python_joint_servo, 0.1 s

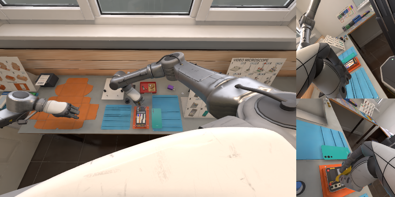R joints 63 16 -89 74 95 -98 -140, 504 -69 113, -4 -4 -100, -85 -52 5, 4, tips 17 41 133, 25 61 134, 7 62 134, -11 36 73. L joints 42 73 -79 87 -35 63 60, 452 302 240, -9 -29 -95, 30 91 -30, 0, tips 23 -48 87, 19 -50 134, 6 -47 80, -11 -44 71. Torso joints 914. Base. Head -18 60. Camera 120 -17 833, 47 -16 -87, -31 -95 0
right.servo_j([1.108, 0.283, -1.554, 1.290, 1.651, -1.713, -2.441])
right.gripper.move(0.004)
right.move_thumb(0.017, 0.041, 0.133)
right.move_index(0.025, 0.061, 0.134)
right.move_middle(0.007, 0.062, 0.134)
right.move_ring(-0.011, 0.036, 0.073)
left.servo_j([0.732, 1.278, -1.370, 1.527, -0.610, 1.105, 1.051])
left.gripper.move(0.000)
left.move_thumb(0.023, -0.048, 0.087)
left.move_index(0.019, -0.050, 0.134)
left.move_middle(0.006, -0.047, 0.080)
left.move_ring(-0.011, -0.044, 0.071)
torso.move(0.914)
base.move(0.000, 0.000, 0.000)
head.move(-0.315, 1.046)

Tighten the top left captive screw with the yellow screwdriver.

right.servo_j([1.043, 0.357, -1.420, 1.266, 1.749, -1.610, -2.159])
right.gripper.move(0.000)
right.move_thumb(0.021, 0.061, 0.125)
right.move_index(0.024, 0.052, 0.131)
right.move_middle(0.006, 0.053, 0.130)
left.move_index(0.018, -0.051, 0.134)
head.move(-0.313, 1.046)
